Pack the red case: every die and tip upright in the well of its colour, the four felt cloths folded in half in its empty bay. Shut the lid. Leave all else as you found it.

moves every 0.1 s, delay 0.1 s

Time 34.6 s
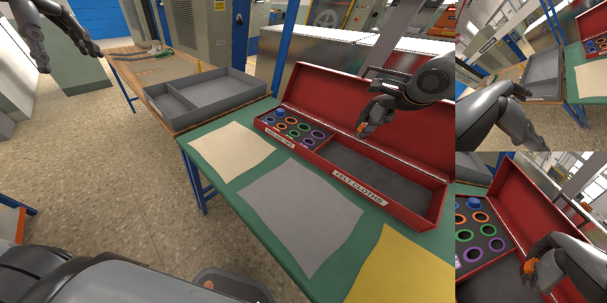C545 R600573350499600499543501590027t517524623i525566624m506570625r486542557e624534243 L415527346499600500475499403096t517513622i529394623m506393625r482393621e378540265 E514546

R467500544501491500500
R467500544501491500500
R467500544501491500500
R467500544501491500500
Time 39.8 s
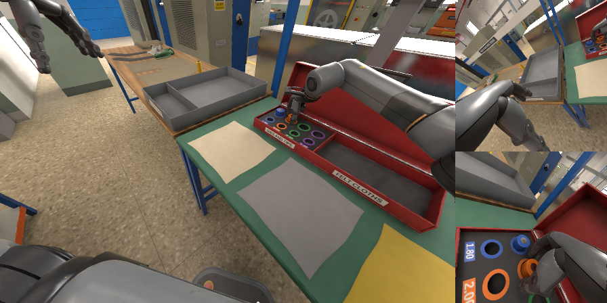C545 R571592390499600500517500599045t517516624i526576625m506577625r487540564e599548284 L415527346499600500475499403096t517513622i529394623m506393625r482393621e378540265 E514546

R500484500
R501473499
R504466495500501499500
R513466483500503499500
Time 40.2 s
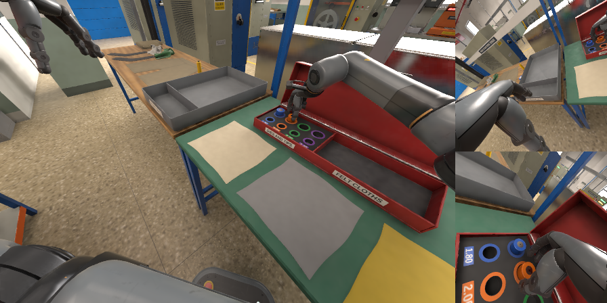C545 R571582390500600500517500598048t517514624i526579624m506579625r487540566e599543283 L415527346499600500475499403096t517513622i529394623m506393625r482393621e378540265 E514546

R522472470500505500500
R530484460500507501500
R533494455499508501500
R534499453499509500500
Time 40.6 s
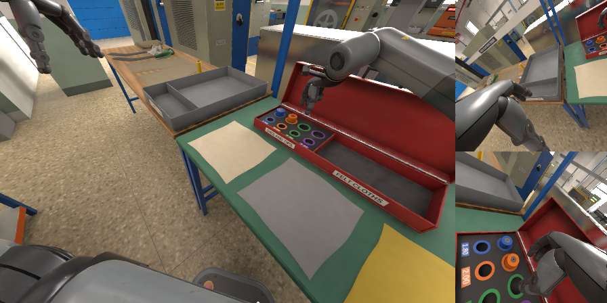C545 R582574374499600501526499596048t516514624i526579624m506579625r487540566e612539270 L415527346499600500475499403096t517513622i529394623m506393625r482393621e378540265 E514546

R534499453499509500500
R534499453499508500500
R534498453499508500500
R534499454499508500500
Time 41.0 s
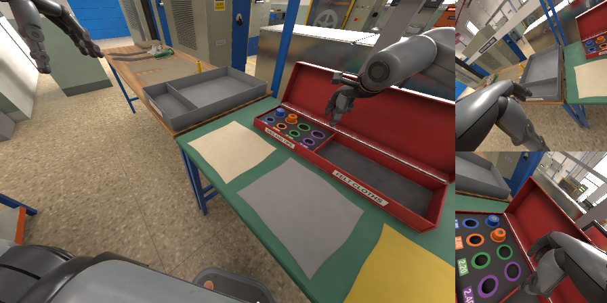C545 R595574357500600501537499593048t516514624i526579624m506579625r487540566e622536250 L415527346499600499475499403096t517513622i529394623m506393625r482393621e378540265 E514546

R534499454499508500500
R535499454499509500500
R535499454499509500500
R537499456499508500500
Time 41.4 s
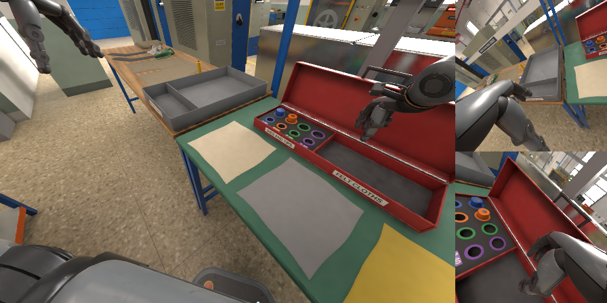C545 R609573337500600501548499588048t516514624i526579624m506579625r487540566e625532228 L415527346499600499475499403096t517513622i529394623m506393625r482393621e378540265 E514546

R538499457499508501500
R538499458499509501500
R539500459499509500500
R541500460499510500500
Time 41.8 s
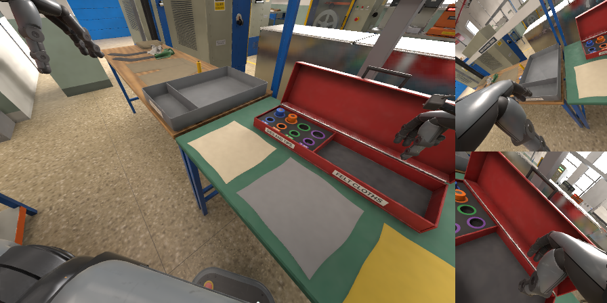C545 R627573316500600500560500580048t516514624i526579624m506579625r487540566e621527208 L415527346499600500475499403096t517513622i529394623m506393625r482393621e378540265 E514546

R541499461500511500500
R542499462500511500500e485494470
R543500463500511500500
R545500464499512500500
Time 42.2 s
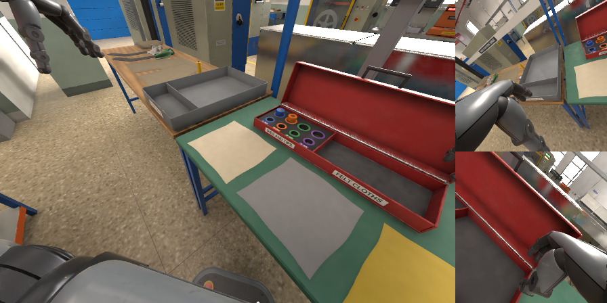C545 R643572302499600501571500571048t516514624i526579624m506579625r487540566e614524194 L415527346499600500475499403096t517513622i529394623m506393625r482393621e378540265 E514546

R545500465499512500500
R545500466500511500500
R545501467500511499500
R546500467499511499500e497501494
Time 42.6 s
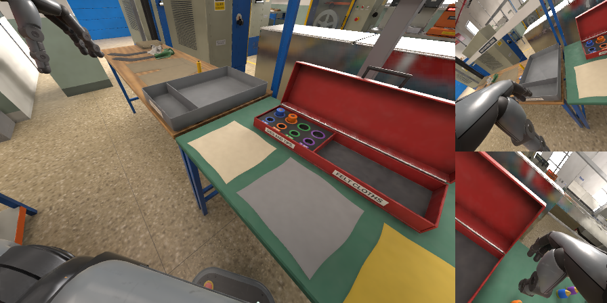C545 R662572286499600501582500558048t516514624i526579624m506579625r487540566e610522189 L415527346499600500475499403096t517513622i529394623m506393625r482393621e378540265 E514546

R546500466499512500500
R546500466500512500500
R546501467500512500500
R544502468500512499500
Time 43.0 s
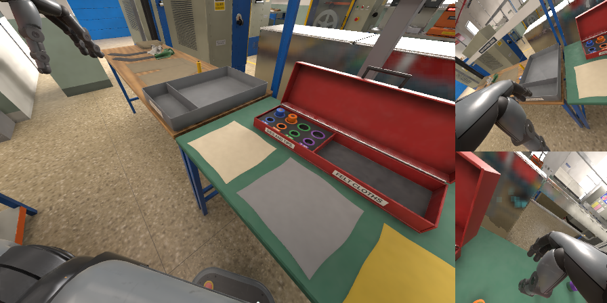C545 R681573272499600500591501542048t516514624i526579624m506579625r487540566e610523188 L415527346499600500475499403096t517513622i529394623m506393625r482393621e378540265 E514546

R540505470500512499500
R533513475500509499500
R524521482
R513522491
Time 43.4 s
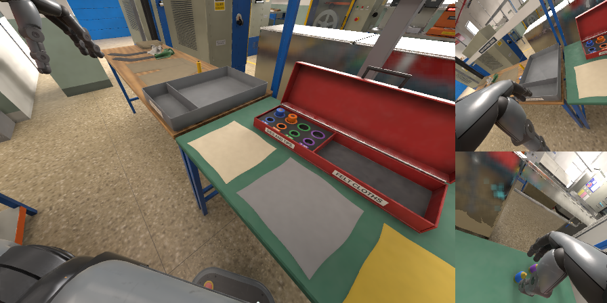C545 R698578259499600500596501529048t516514624i526579624m506579625r487540566e612523190 L415527346499600500475499403096t517513622i529394623m506393625r482393621e378540265 E514546

R505519497500501500500
R500512500
R499507500
hold
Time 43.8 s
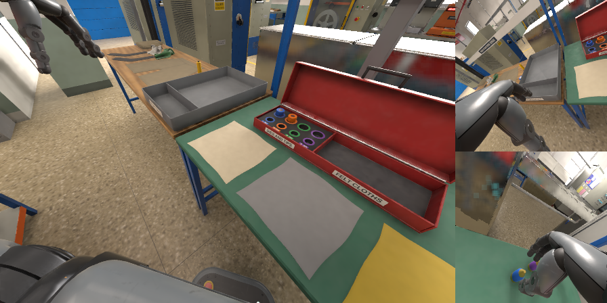C545 R699584258499600500596501528048t516514624i526579624m506579625r487540566e612524191 L415527346499600500475499403096t517513622i529394623m506393625r482393621e378540265 E514546

hold
R500500500
R501504500
R501508500
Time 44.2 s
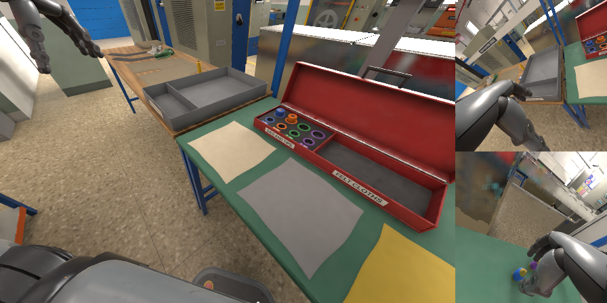C545 R699584258499600501596500528048t516514624i526579624m506579625r487540566e612524191 L415527346499600500475499403096t517513622i529394623m506393625r482393621e378540265 E514546

R501514500e502505500
R501520500
R500523500
R500523499
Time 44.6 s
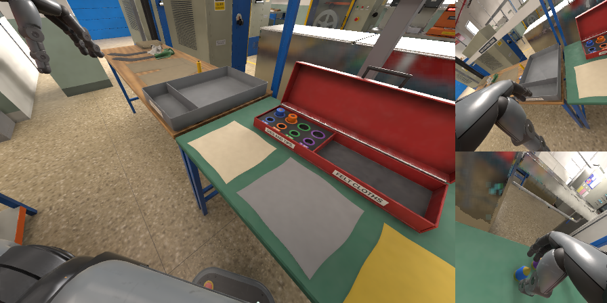C545 R700592258499600500596501528048t516514624i526579624m506579625r487540566e614525192 L415527346499600500475499403096t517513622i529394623m506393625r482393621e378540265 E514546

R499518500
R499513500
R500507500
R500504500
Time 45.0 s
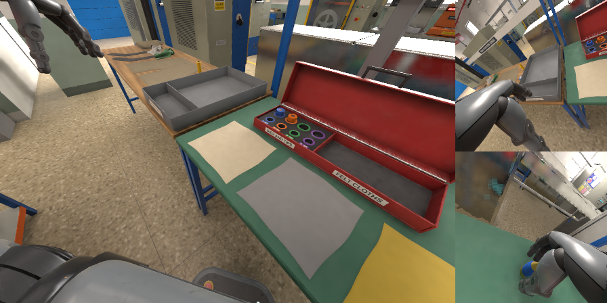C545 R700598258499600500596501528048t516514624i526579624m506579625r487540566e614526193 L415527346499600500475499403096t517513622i529394623m506393625r482393621e378540265 E514546

hold
hold
hold
Rt500507500i499495500m500494500
Rt500512500i499489500m500488500
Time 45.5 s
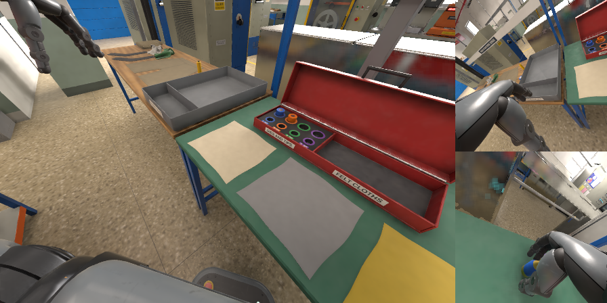C545 R700599258499600500596501528043t516517624i526576625m506576625r487540566e615526193 L415527346499600500475499403096t517513622i529394623m506393625r482393621e378540265 E514546

Rt500513500i499488500m500488500
Rt500512500i499488500m500487500
Rt500511500i499488500m500489500
Rt500506500i500495500m500499499
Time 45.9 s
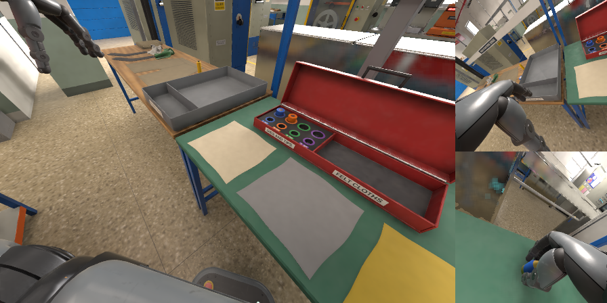C545 R700598258499600500596500528020t516528624i525563625m506565626r487540566e614526193 L415527346499600500475499403096t517513622i529394623m506393625r482393621e378540265 E514546

Rt500498499i500497500
Rt501510497i500497499m500493497
Rt502517494i499493497m500488496r500500497
Rt502518495m500489497
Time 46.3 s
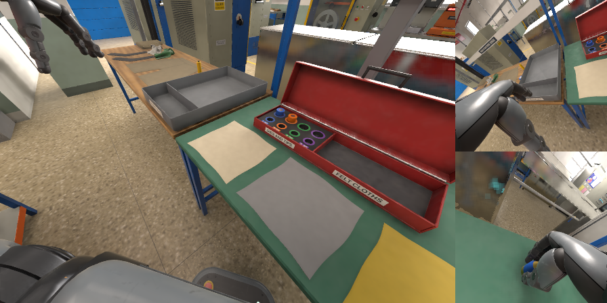C545 R700599258499600500596501528018t516528624i525561625m506564625r487540566e614526193 L415527346499600500475499403096t517513622i529394623m506393625r482393621e378540265 E514546

Rr500500497
Rr500500497
Rr500500497
Rr500500497
